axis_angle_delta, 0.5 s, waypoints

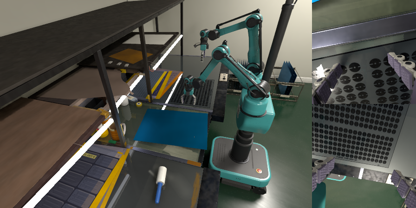R 478 -381 312, 0 0 -100, 0 -100 0, 116. L 543 -40 9, 0 0 -100, 100 3 0, 99. Camera 267 1329 1013, 34 -74 -58, -93 -35 -9

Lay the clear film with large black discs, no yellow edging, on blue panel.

right position: 0.0 0.0 0.0; rotation: -0.81 -0.59 -0.05 0.1
left position: 0.1 0.0 -0.1; rotation: 0.72 0.69 0.02 0.2; gripper: 8.8
